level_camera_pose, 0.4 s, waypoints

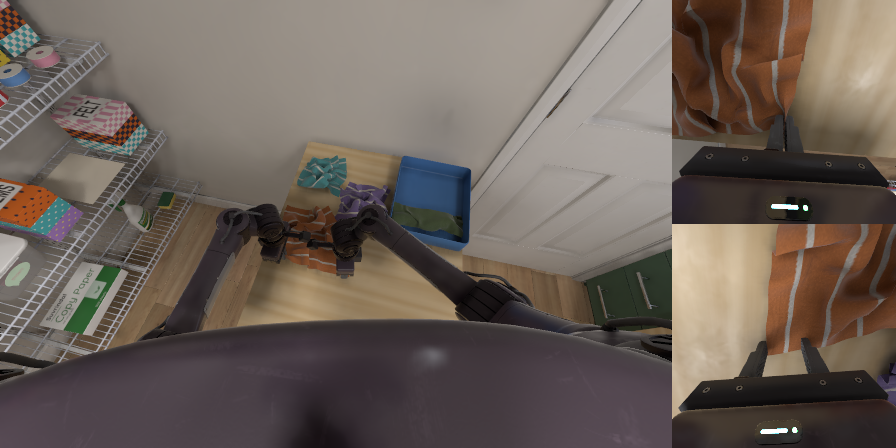R 25 780 286, 0 100 0, 1 0 100, 48. L -165 766 319, 0 100 0, -21 0 -98, 3. Base. Camera 1554, 0 87 49, 100 0 0
R506695322500600500501500600048 L459692330500600500479500402003 B500500500

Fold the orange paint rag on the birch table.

R506695321500600500501500600045 L459692330500600500479500402000
